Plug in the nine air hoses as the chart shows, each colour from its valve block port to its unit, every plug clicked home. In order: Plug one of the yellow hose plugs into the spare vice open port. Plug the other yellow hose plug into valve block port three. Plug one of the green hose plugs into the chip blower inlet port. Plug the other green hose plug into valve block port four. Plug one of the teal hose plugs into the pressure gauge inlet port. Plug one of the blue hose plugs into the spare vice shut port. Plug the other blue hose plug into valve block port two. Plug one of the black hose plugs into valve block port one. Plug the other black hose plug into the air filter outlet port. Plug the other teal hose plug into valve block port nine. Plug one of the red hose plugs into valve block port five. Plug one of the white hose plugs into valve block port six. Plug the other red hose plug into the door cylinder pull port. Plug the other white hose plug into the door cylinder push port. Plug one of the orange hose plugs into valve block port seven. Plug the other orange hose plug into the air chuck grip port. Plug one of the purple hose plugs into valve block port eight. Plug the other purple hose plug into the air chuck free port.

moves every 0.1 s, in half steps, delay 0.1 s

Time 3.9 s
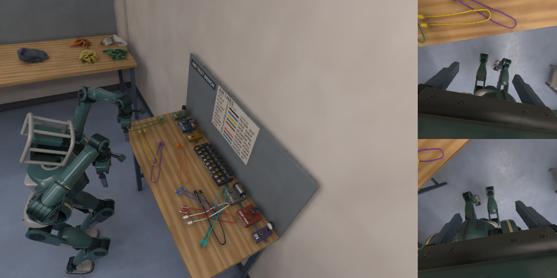C545 R417753428500600501514501401110e380729371 L423759507501600500514500401110e363729544

hold
R500496500 L500496500
R500488500e500490500 L500488500e500490500
R500478500e500476500 L500478500e500476500
R500468500e499466498 L500468500e498466501
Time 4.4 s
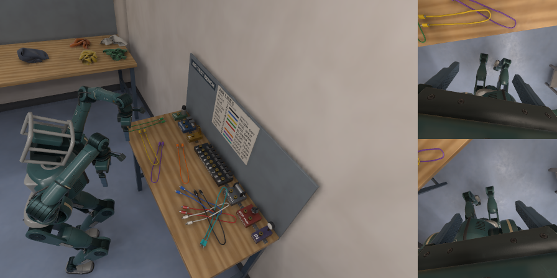C545 R417751428500600501514501401110e380728371 L423757507501600500514500401110e363729544

R500460500e500460500 L500460500e500460500
R500450500e501456502 L500450500e501458497
R500450500e502456504 L500450500e501458497
R500456500e501458502 L500454500e502458499
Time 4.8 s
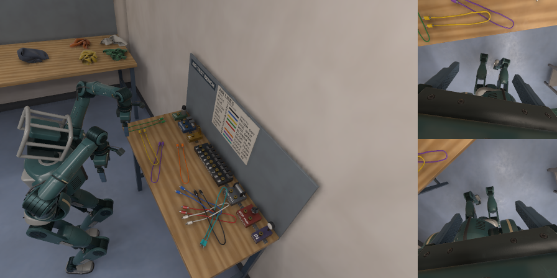C545 R417742428500600501514501401110e380720372 L423748507501600500514500401110e363720544

R500460500e500458500 L500460500e500458500
R500458500e500458500 L500460500e500458500
R500458500e500460500 L500458500e500460500
R500460500e500460500 L500460500e500460500
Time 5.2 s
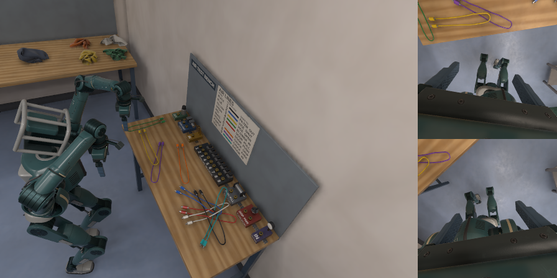C545 R417732428500600501514501401110e380711372 L423738507501600500514500401110e363711544

R500460500e500460500 L500460500e500460500
R500460500e500460500 L500460500e500460500
R500460500e500460500 L500460500e500460500
R500460500e500460500 L500460500e500460500
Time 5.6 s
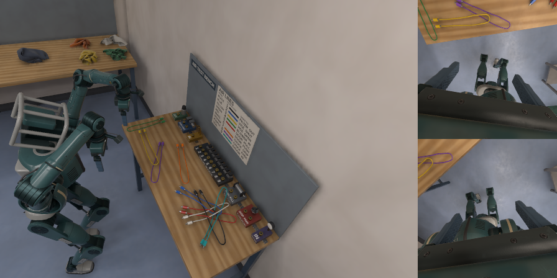C545 R417724428500600501514501401110e380702372 L423730507501600500514500401110e363702544

R500462500e499460498 L500460500e500460500
R500462500e499460498 L500462500e500460500
R500460500e500460500 L500460500e500460500
R500458500e500460500 L500458500e500460500
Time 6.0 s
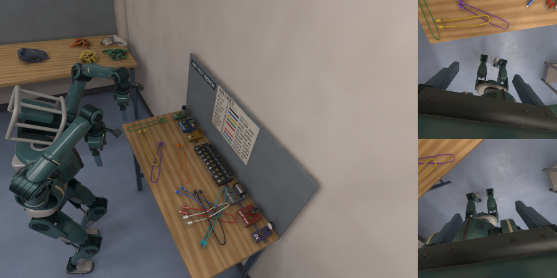C545 R417715428500600501514501401110e380693372 L423721507501600500514500401110e363694543

R500460500e500460500 L500460500e500460500
R500460500e500460500 L500462500e500460500
R500462500e500460500 L500462500e500460500
R500468500e500460496 L500466500e499460503
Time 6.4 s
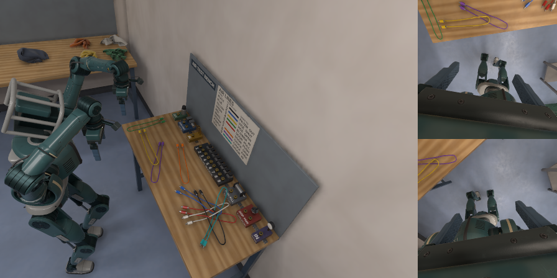C545 R417706428500600501514501401110e380684372 L423712507501600500514500401110e363685543

R500478500e499466494 L500476500e498464505
R500488500e500480496 L500490500e499480503
hold
hold
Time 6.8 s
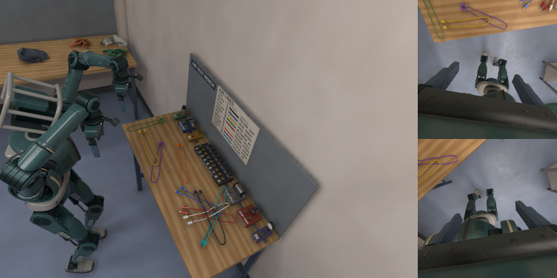C545 R417702428500600501514501401110e380678371 L423708507501600500514500401110e363678544

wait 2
B501500501
B506503505
B515508512
B526513520
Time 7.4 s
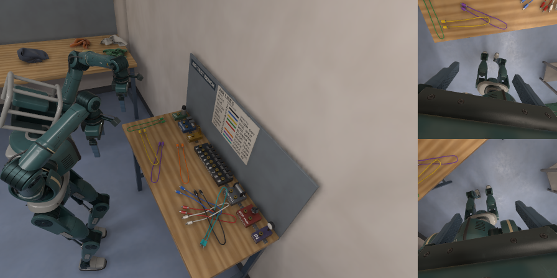C545 R418702429500600501515501401110e382678372 L424708507501600500515500401110e363678545

B536517528
B544522534
B551526540
B554528544
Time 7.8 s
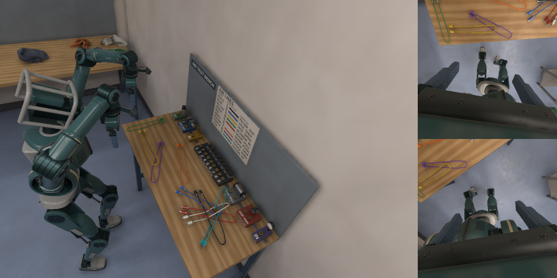C545 R433702445500600501523501403110e401678385 L433708523501600500522500403110e369678556

B557529546
B558530546
B558530546
B555529544
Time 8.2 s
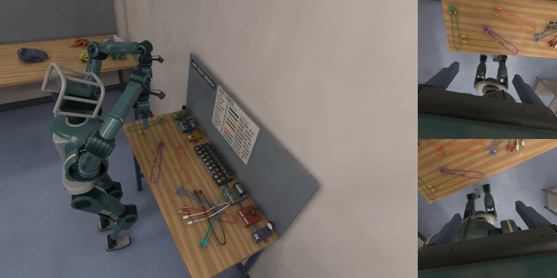C545 R456702476499600500536501407110e432678412 L445708553501600500535500406110e377678577

B550526541
L497498499 B544522535
B537518530
B528513522
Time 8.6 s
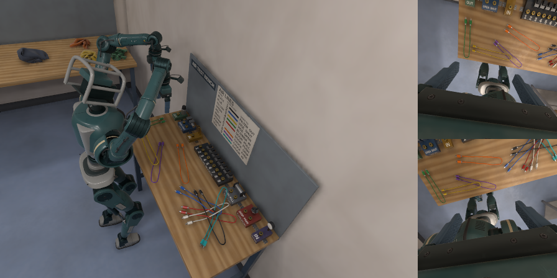C545 R472702506499600500547500412110e457678440 L452708582501600500547500412110e382678596

B518509515
hold
hold
hold
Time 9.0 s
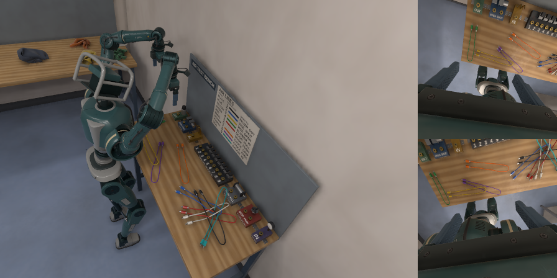C545 R478702519499600500551500414110e465678451 L454708593501600500551499414110e383678604

hold
hold
hold
hold
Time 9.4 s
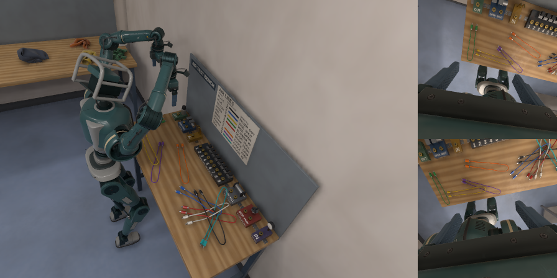C545 R477702517499600500551501414110e465678450 L453708592501600500551500414110e383678603

hold
hold
hold
R511514484501506497460e513512481 L500500500500500500460
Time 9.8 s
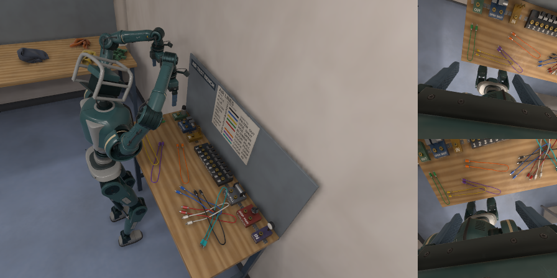C545 R477702517499600500551501414110e465678451 L453708592501600500551500414110e383678604

R523532468501512493460e524526461 L500500500500500500460
R534552452503516492460e534540443 L501500497500500500460
R539566445502518490460e536552434 L502500499500500500460
R539576445502518490460e539560435 L500500500500500500460
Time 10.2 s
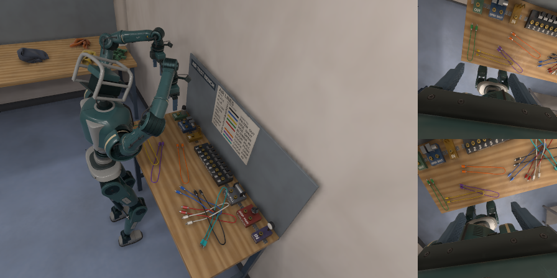C545 R481709511503600501544500410089e470683443 L453708592501600500551500414086e383678604

R536580449502516490460e535564436 L500500500500500500460
R536580449502516490460e523562439 L500500500500500500460
R536582449502516490465 L500500500500500500468
R535582451503514492500e520572447
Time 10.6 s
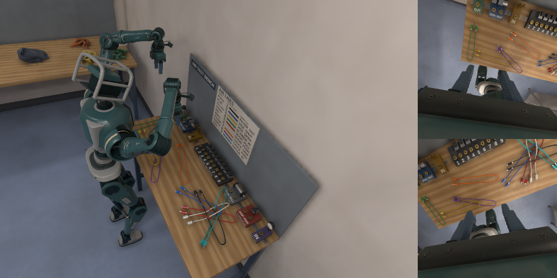C545 R490726500511599502532498405053e477696429 L453708592501600500551500414050e383678604

R534582452501514493500e517576451
R535582450501516493500e507574451
R535582450500516491500e498574451
R535580450502516490500e497582453
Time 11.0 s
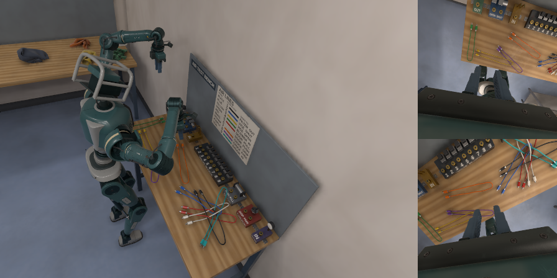C545 R497744489517599502521498402027e480712418 L453708592501600500551500414027e383678604

R536580449502516490500e494590457
R539576445502518490500 L500500500
R540572443502518490500
R533554450502516490500
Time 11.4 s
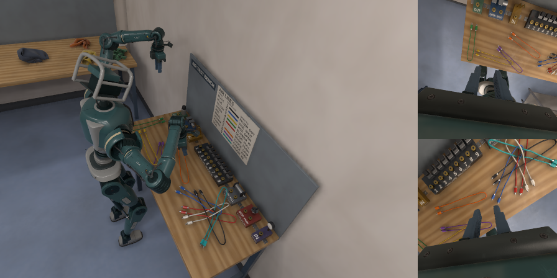C545 R505762478524597501508499400027e478731408 L453708592501600500551500414027e383678604

R525536463500514491500
R515518480
hold
hold
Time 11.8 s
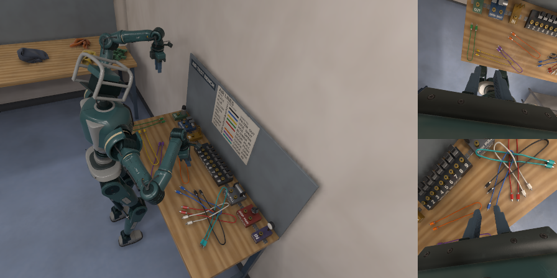C545 R511771470530595500499500400027e473742403 L453708592501600500551500414027e383678604

hold
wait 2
L503506501501500502500
L506522504505504507500
L510546509508506514500
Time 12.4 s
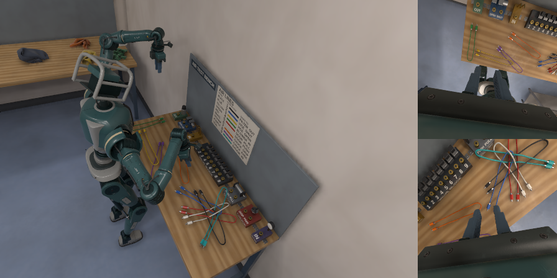C545 R511771470530595500499500400027e473742403 L453708592501600500551500414027e383678604

R500500500 L514572511512510521500
L516594512514514527500
L514612511518520531500
L508628512518528536500
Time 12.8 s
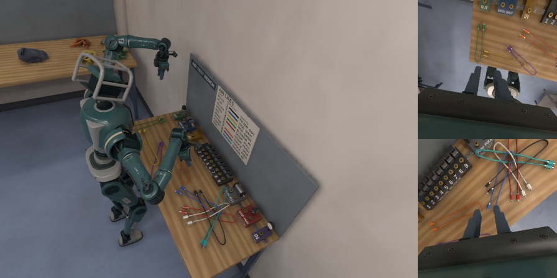C545 R511771470530595499499500400027e473742403 L456723594486599509543514411027e391681605

L498640510518534540500e576548514
L490648507519540542500e583560514
L480650500517546543500e583566509
L470654491512552543500e583574505
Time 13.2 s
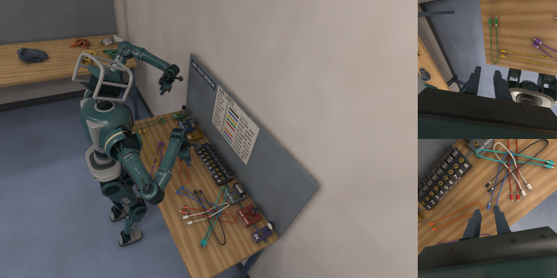C545 R511771470530595500499500400027e473742403 L456753597463588529513536408027e408690607

L461650482506556543500e580582502
L454642475501560541500e574590498
L449630468495562537500e564592496
L446618463491560535500e555592491
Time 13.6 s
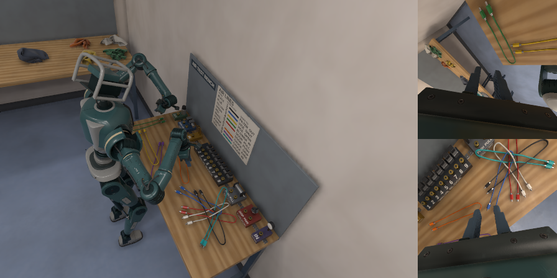C545 R511771470530595500499500400027e473742403 L448786593454572552463538415027e425708608

L444604457487556530500e545590489
L442592453484552527500e536584486
L447576454484546523500e528576485
L450562457484540518500e521568488
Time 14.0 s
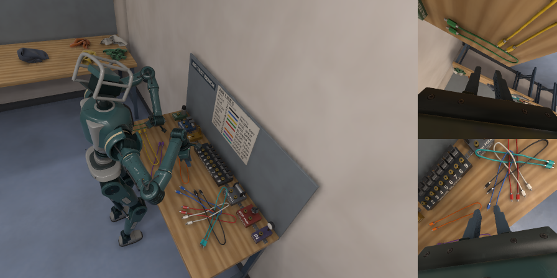C545 R511771470530596500499500400027e473742403 L436809584463567565424518438027e435727605

L459546461485532515500e515552489
L467534469486524513500e509538491
L480520480490514507500e504526494
L491508491
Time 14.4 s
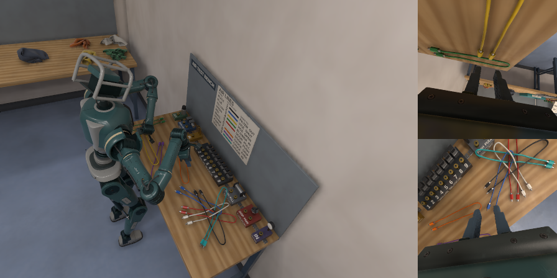C545 R511771470530596500499500400027e473742403 L427820576471570566409502458027e439740602

L497502497498502501500
L500500500
hold
hold
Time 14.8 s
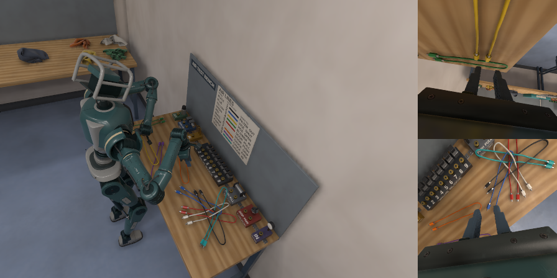C545 R511771470530595500499500400027e473742403 L426821575473571565408500461027e439741602

L490510522
L479522542
L475532553
L476538554
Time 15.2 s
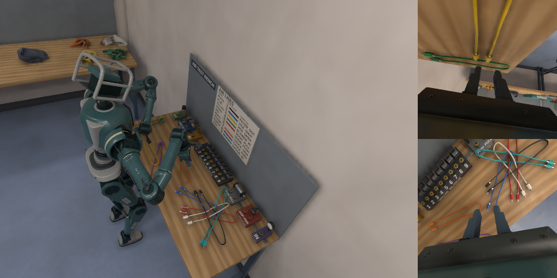C545 R511771470530595500499500400027e473742403 L423824580473571565408500461027e438742605

L479542546
L484544533
L490538517
L496530506
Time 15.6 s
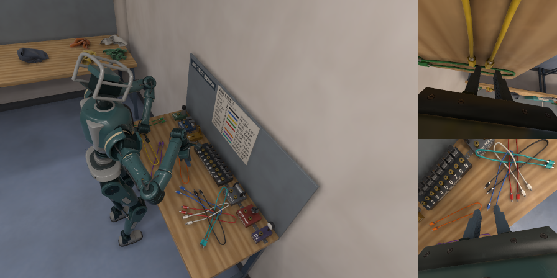C545 R511771470530595500499500400027e473742403 L419833589473571565408500461027e434746611

L500524500
L502518499
L502510499
L500508500497500499473
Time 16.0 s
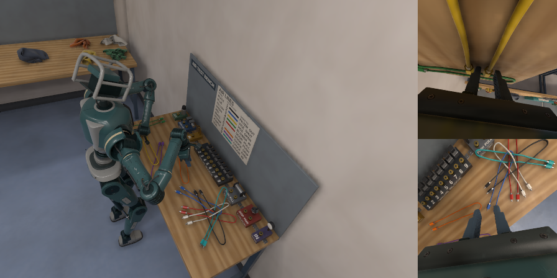C545 R511770470530595500499500400027e473742403 L419837590472570565408500461027e434749610

hold
hold
L497508499498500501500
hold
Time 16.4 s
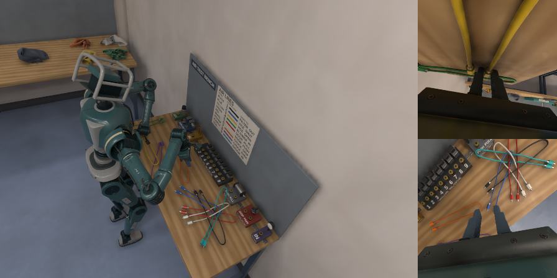C545 R511771470530595500499500400027e473742403 L420837590473571565408501461016e434749611

hold
L497484499
L500458500496496500500
L504436498489486494500
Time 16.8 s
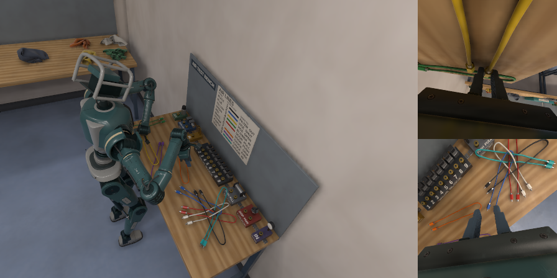C545 R511771470530596500499500400027e473742403 L419835590473571565408500461016e434748611

L505428496481476491500
L508432494476470486500
L513440494475466483500
L516444497474464481500
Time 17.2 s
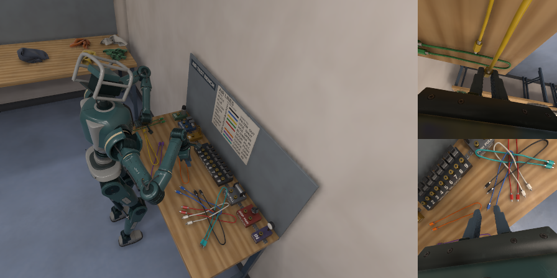C545 R511771470530595500499500400027e473742403 L421820589469582548417501445016e424735621

L523444498476464480500
L529446500478464479500
L536450502479464477500
L544454505480464474500
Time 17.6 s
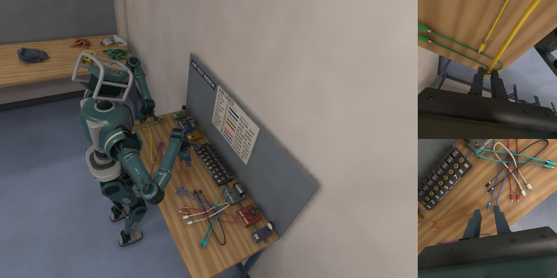C545 R511771470530595500499500400027e473742403 L426808589473593524434501424016e406726632

L550458509482464473500
L556466512483466472500
L558472513485466472500e458496510
L564480515489464470500
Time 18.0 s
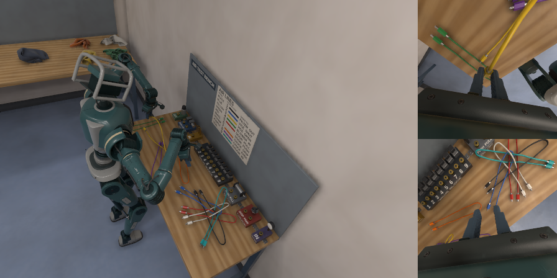C545 R511771470530595500499500400027e473742403 L437799591489599505457500410016e392725638

L566486516491464469500
L568494520493466468500
L569500522494466466500
L570506524496464467500
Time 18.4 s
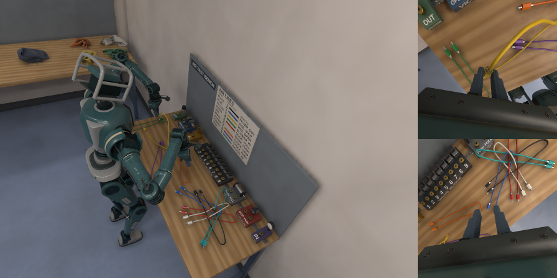C545 R511771470530595500499500400027e473742403 L452797595512599499482501402016e387726639

L568508525498464466500e501510502
L567510527501466467500e503508503
L563514529502466466500e513512499
L564516531505464467500e516518502
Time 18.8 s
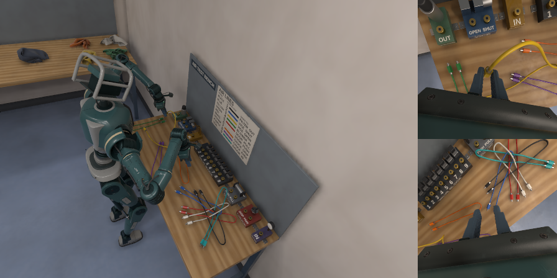C545 R511770470530595500499500400027e473742403 L467798600536593504509501400016e387728640

L563516533507464466500e525524498
L561516534510466467500
L559520535512466468500
L563522538514468472500
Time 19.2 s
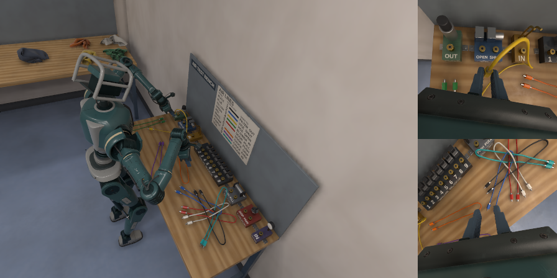C545 R511771470530595500499500400027e473742403 L480802608554582520534501406016e392733639

L564528540511472475500
L557528536507484486500
L544524526
L524514514
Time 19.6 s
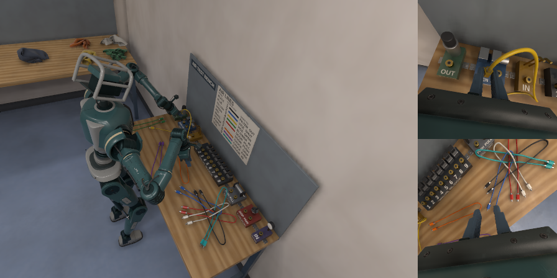C545 R511771470530595499499500400027e473742403 L493808616560572535550501413016e402740637

hold
L500500500
hold
L501502502
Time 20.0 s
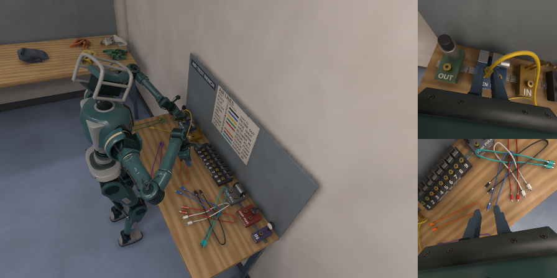C545 R511771470530595500499500400027e473742403 L495809617560572535549501413016e403742636

L504512505
L509524511
L509534511
L506536508499498498500
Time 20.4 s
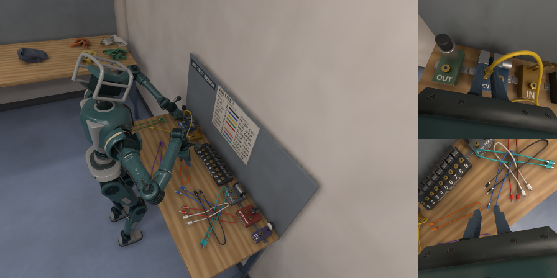C545 R511771470530595500499500400027e473742403 L496812618560572535549501413016e404743636

L502530505
L501522502
L501512502
hold
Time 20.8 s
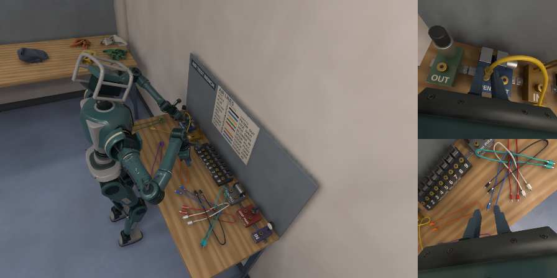C545 R511771470530595500499500400027e473742403 L497818619560572535550500413016e405747635

L500500500
hold
L499500498
L500506496
L502512495
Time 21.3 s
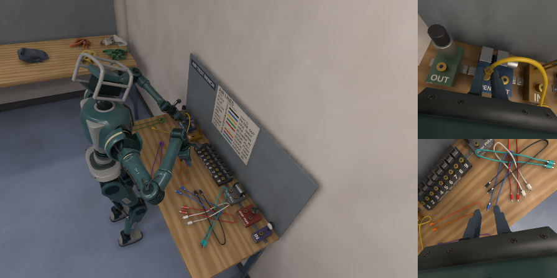C545 R511771470530595500499500400027e473742403 L497819619560572535550500413016e405747635

L501514497
L500514500
L500512500
L500512500
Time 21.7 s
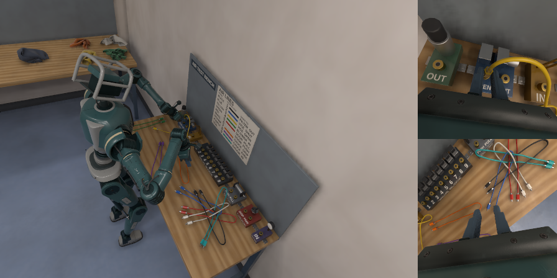C545 R511771470530595500499500400027e473742403 L497822619560571535550500413016e406749635

hold
hold
hold
L497514499
L500524500
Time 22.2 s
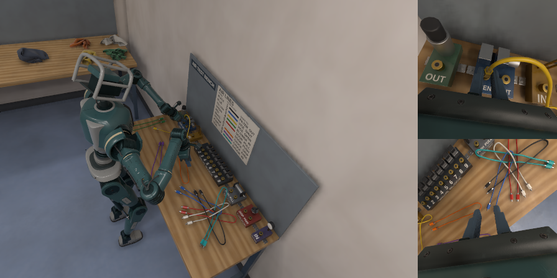C545 R511771470530595500499500400027e473742403 L497822619561571536550500413016e406750634

L500530500
L500532500
L500532500
L500524500
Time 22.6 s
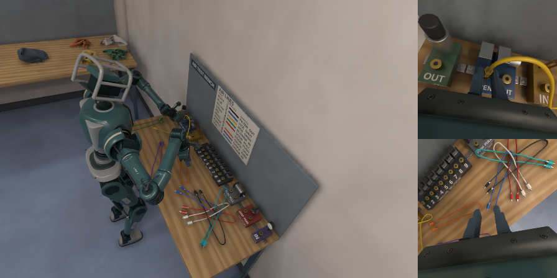C545 R510770470530595500499500400027e473742403 L497824619561570536550500414016e407752634

L500510500
L499498498e505486498
L499492498
L499490498
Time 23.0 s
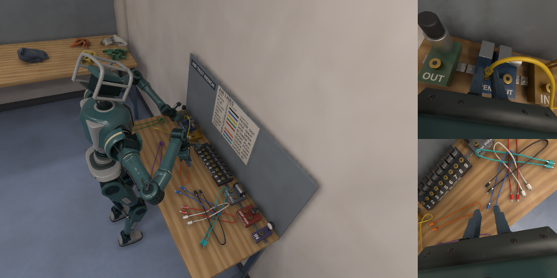C545 R511771470530596500499500400027e473742403 L497825619561571536550500414016e407751634

L499498498
L499504498
L499502498
L499498498
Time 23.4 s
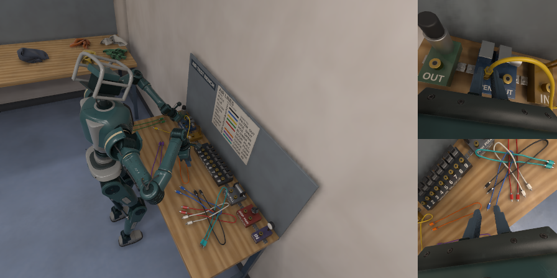C545 R511770470530595500499500400027e473741403 L497824619561571535550500413016e407750634

hold
hold
hold
L497498499500500500511
hold
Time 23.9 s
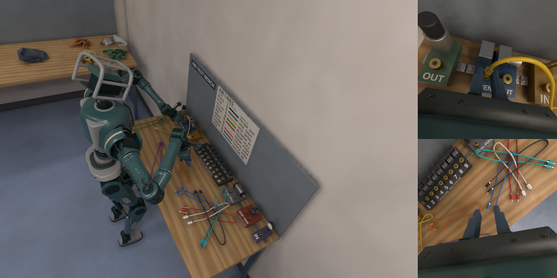C545 R511771470530595500499500400027e473741403 L497824619560571535550500413016e407750634

hold
hold
L494490496
L479470487
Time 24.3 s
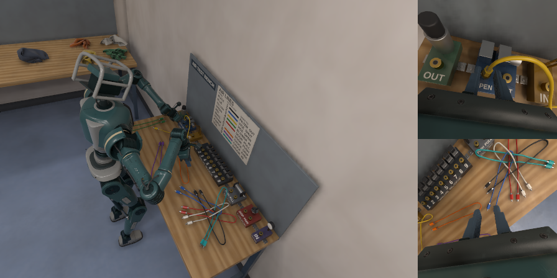C545 R511771470530595500499500400027e473741403 L497824619560571535550500413027e407750634

L459450477
L442436467499500503500
L432428460495500509500
L426432456489500520500
